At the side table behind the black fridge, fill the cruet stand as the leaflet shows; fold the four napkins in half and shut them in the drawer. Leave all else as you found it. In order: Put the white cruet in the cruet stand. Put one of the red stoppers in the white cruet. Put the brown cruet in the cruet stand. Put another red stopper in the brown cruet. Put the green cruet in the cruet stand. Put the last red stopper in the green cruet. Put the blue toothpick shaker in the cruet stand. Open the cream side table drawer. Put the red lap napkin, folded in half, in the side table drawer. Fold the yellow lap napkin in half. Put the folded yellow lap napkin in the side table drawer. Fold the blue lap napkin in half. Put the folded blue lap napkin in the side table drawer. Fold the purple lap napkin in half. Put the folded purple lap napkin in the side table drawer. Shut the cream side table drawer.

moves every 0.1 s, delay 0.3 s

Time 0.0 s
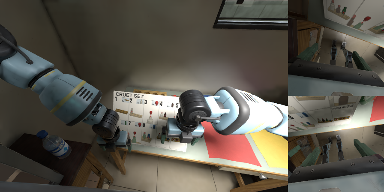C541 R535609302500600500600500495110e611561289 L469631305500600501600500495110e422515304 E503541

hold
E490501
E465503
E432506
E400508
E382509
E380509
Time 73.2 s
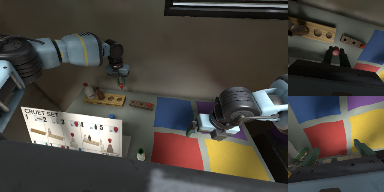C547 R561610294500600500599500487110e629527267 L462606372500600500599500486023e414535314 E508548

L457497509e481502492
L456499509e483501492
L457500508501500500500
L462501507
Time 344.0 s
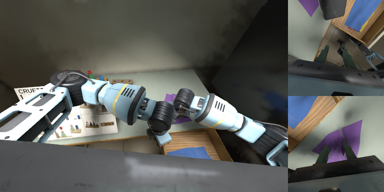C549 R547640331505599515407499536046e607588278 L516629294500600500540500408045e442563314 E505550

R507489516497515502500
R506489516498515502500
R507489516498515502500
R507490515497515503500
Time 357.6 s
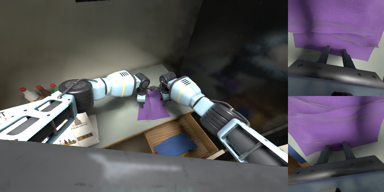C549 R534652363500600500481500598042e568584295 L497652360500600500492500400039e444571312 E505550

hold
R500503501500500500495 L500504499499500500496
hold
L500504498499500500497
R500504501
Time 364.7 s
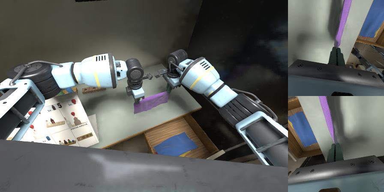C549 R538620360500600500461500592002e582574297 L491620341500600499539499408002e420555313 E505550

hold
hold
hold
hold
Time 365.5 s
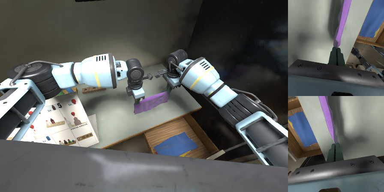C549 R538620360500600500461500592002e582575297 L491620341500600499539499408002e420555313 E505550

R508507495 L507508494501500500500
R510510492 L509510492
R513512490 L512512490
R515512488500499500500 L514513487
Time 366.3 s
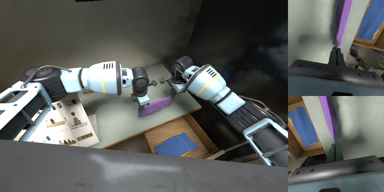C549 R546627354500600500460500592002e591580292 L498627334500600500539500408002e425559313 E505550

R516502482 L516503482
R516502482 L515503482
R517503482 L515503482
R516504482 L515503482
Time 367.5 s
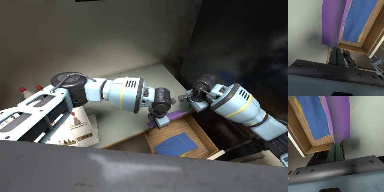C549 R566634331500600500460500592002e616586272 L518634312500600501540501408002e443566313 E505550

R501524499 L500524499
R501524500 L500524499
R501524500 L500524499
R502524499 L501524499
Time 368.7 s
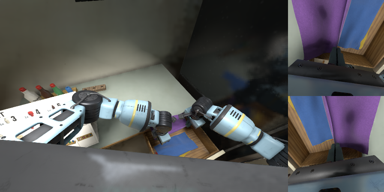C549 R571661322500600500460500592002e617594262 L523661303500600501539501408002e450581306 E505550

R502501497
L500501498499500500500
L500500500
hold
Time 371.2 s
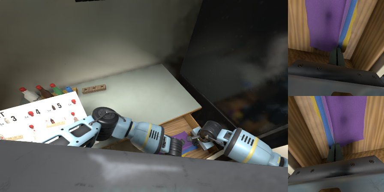C549 R580678301500600500461500592002e626595245 L533677282500600500539500408002e463592296 E505550

R500500500500500500510 L499500500500500500510
R500500500500500500508 L499500500500500500508
hold
hold
hold
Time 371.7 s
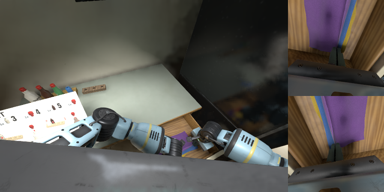C549 R581678300500600500461500592002e626595244 L533678281500600500539500408011e463593296 E505550

hold
R500500500500500500510 L500500500500500500510
hold
hold
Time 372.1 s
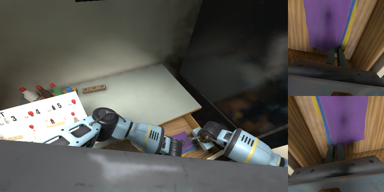C549 R581678300500600500461500592010e626595244 L533678281500600500539500408010e463593296 E505550

hold
R500500500500500500510 L501500500500500500510
hold
L500500500
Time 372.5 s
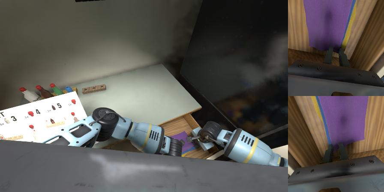C549 R581678300500600500461500592020e626595244 L533678281500600500539500408020e463593296 E505550

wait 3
R500499500 L500499500
R500495500 L500495500
R500490500 L500490500
R500484500 L500484500
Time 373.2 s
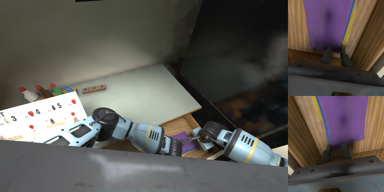C549 R581678300500600500461500592030e626595244 L533678281500600500539500408030e463593296 E505550

R500479500 L500479500
R500472500 L500473500
R500469500 L499469500
R500469500 L499468500e499483511
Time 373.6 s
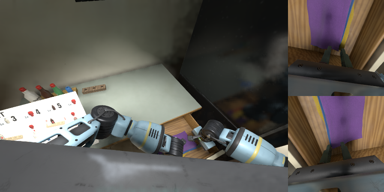C549 R581671301500600500461500592030e628592244 L533671281500600500539500408030e462590298 E505550

R499472500 L500472499
R500479500 L500479500
R500487500 L500487500
R500494500 L500494500
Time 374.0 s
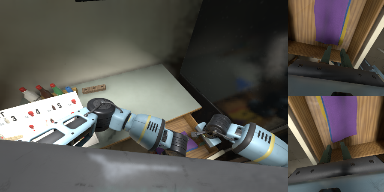C549 R581658301500600500461500592030e632588244 L533658281500600501539500408030e461583303 E505550

R500498500
hold
hold
B496500500
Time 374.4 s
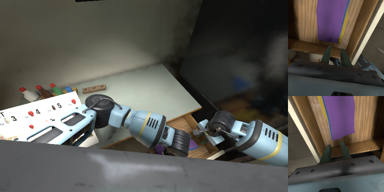C549 R581654301500600500461500592030e632586244 L533654281500600500539500408030e461582303 E505550

B485500500
B470500500
B456500500
B447500500
L500499498 B444500500
B448500500
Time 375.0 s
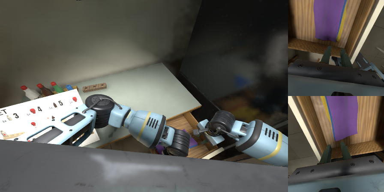C550 R580654300500600499461500592030e632586240 L533654281500600500539500408030e460582299 E505550

B458500500
B471500500
B487500500
hold
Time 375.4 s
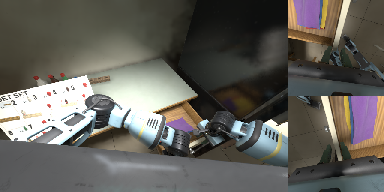C549 R581654301500600500461500592030e632586243 L533654282500600501539500408030e461582302 E505550

hold
R501501501500498500500 L500499501 B499500500
R501500499501496500496 L499497499
R502501498502493500500 L497495498
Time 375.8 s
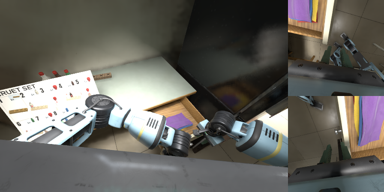C549 R581654301500600500461500592030e632586245 L533654281500600500539500408030e461582303 E505550

R502503501502490500495 L497493501500500500504
R503505503503487500500 L496492503
R504504502503485500495 L496491501
R505503500503485501500 L496489499
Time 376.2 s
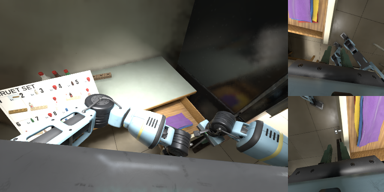C549 R581655301500600502453498588021e633586244 L532652282500600500539500408030e460581305 E505550

R505504501504485501496 L496489501500500500503
R504505501504485500500 L495490502
R504504502503484500497 L495490502
R504504502503484500500 L496490501
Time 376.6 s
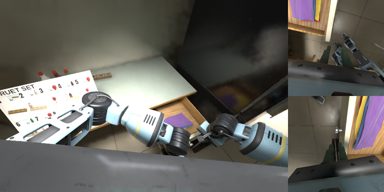C549 R583656301498600506435494576012e635583242 L530648282500600500540500408037e458579306 E505550

R504504501504485500500 L496490501500500500503
R503504501504485501500 L495490501
R503505501503484501492 L495489501
R503507501503484500500 L496490501
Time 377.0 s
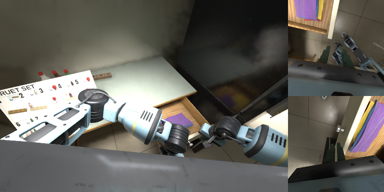C549 R585658302496599511419490558008e636582240 L528644282500600500540500408040e456577307 E505550

R503508502504485500500 L496490501500500500504
R502510503504485499500 L495490501
R501512503504485499500 L495490501
R500514503505485499500 L495490501
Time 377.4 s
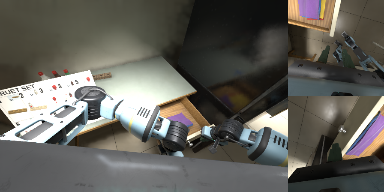C549 R586661302492599515408487536000e637580238 L526639283500600500540500408044e454575308 E505550

R501514504505485499500 L496489501499500500503
R500514504504485500500 L496489501
R499514503504485500500 L496490501
R499514503505485499500 L495490501e497491504
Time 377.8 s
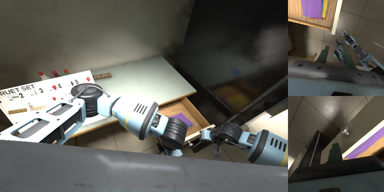C549 R587666304489598519402487513000e637582238 L524634283500600500540500408047e452573310 E505550

R500514503505485499500 L495490501500500501503
R500513503503486499500e498501505 L496491501
R500510503503489500500 L498493501
R500506503503492500500 L498495501
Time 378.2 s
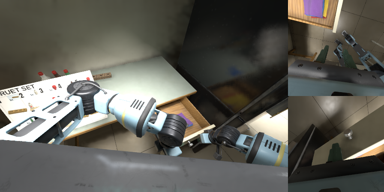C549 R586673305485596523401487489000e636583238 L522630283500600500540499408050e450569311 E505550

R500505500501495500500 L498497500
hold
hold
hold
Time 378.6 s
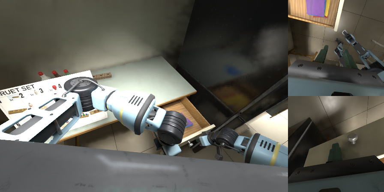C549 R586677306482595524404489473000e635584240 L521627284500600499540500408050e449568312 E505550

R499500501
R498500503501500500500
R498500505
R497500506501500500500
R497499507
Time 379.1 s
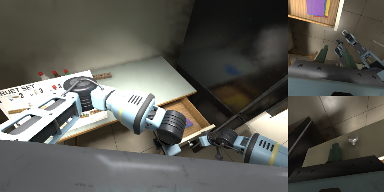C549 R586677307482595525405489472000e635584240 L521627284500600500540500408050e449568312 E505550

R495499509502500501500
R495499510 L500500501
R495498510
R495498509
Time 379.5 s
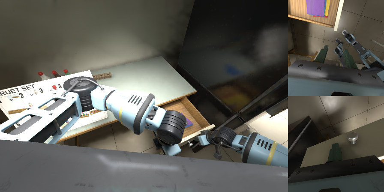C549 R585677308482595525404489473000e634585241 L521627284500600500540500408050e449568312 E505550

hold
hold
hold
R495498510
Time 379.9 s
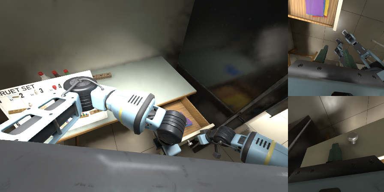C549 R585677309482595525404489473000e634585242 L521627284500600500540500408050e449568312 E505550

R493498514503500502500
R491498519505500503500
R489498523506500504500
R487497527507500504500
R485496531507500505500
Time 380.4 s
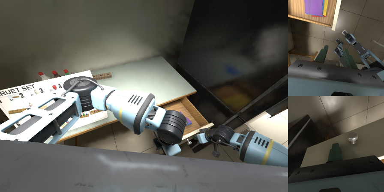C549 R584677312481594527405488472000e633586243 L521627284500600500540500408050e449568312 E505550

R484496533507499505500
R484495534508499505500
R484494533508500505500
R484494533508500506500
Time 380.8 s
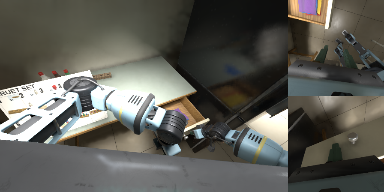C549 R579677322476592533405486471000e629590247 L521627284500600500540500408050e449568312 E505550

R484494534509500506500e489505514
R484494534509500506500
R484493534509500506500
R484493534509500506500
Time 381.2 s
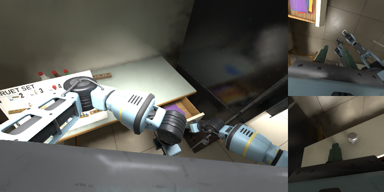C549 R575677332471587540406482470000e625593252 L521627284500600500540500408050e449568312 E505550

R484494534510500506500
R484493534510500506500
R485493534509500506500
R485493534509500506500
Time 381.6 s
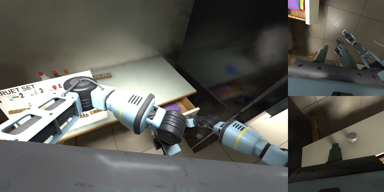C549 R570677344465580548408479468000e620596257 L521627284500600500540500408050e449568312 E505550

R485493534509501506500
R485493533508501505500
R485493533508500505500
R485493533508500505500
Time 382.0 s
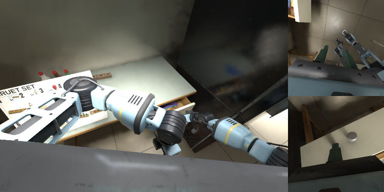C549 R565677355459573555409475466000e613598263 L521627284500600500540500408050e449568312 E505550

R486493530507500504500
R488493526506501504500
R490494521505501503500
R492494516504500502500
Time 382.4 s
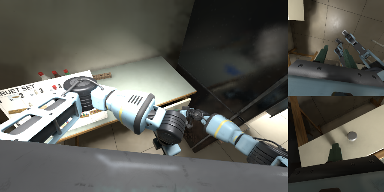C549 R561677365455566560411473463000e604601268 L521627284500600500540500408050e449568312 E505550

hold
hold
hold
R496494508
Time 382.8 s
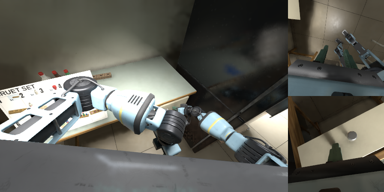C549 R559677369454563562412472462000e598603270 L521627284500600500540500408050e449568312 E505550

R495494509
R494494511
R494494511
R494494511
R494494511
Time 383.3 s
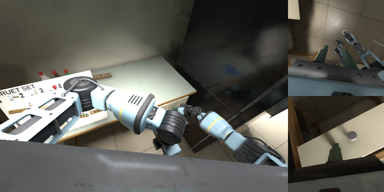C549 R558677370454563562412472462000e597603271 L521627284500600500540500408050e449568312 E505550

R494494511
R494494511
R494494511
R494494511
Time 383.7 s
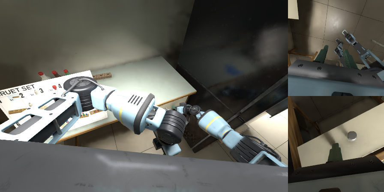C549 R558677372454563562412472462000e595603273 L521627284500600500540500408050e449568312 E505550

R494494511
R494494511
R495494511
R495494510
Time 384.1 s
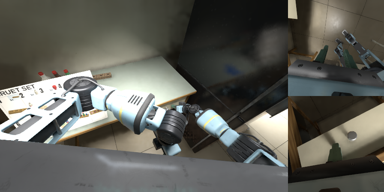C549 R557677374454563562412472462000e592603274 L521627284500600500540500408050e449568312 E505550

R494494511503501501500
R494493511
R494493511
R494493511
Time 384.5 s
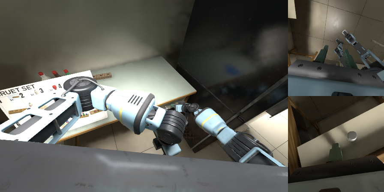C549 R556677376454563562412472462000e589603276 L521627284500600500540500408050e449568312 E505550

R494494511
R494494511
R500500500500500500500
hold
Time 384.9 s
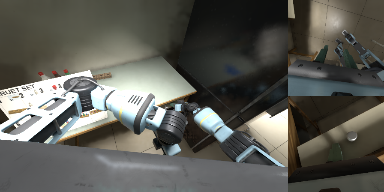C549 R555676378454563563411472463000e587602278 L521627284500600500540500408050e449568312 E505550

hold
hold
R499500501
hold
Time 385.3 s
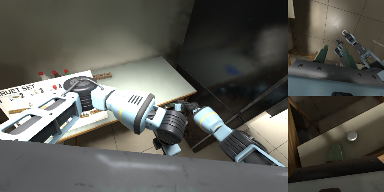C549 R556677377454563563411472463000e587602277 L521627284500600499540500408050e449568312 E505550

hold
R501499498
R503499494
R507499487499500499500
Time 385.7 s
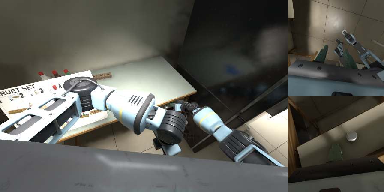C549 R555677378454563563411472463000e587602277 L521627284500600499540500408050e449568312 E505550

R509499480498500499500
R512497474498500499500
R513495468497500498514
R512492466496500498500e540488478
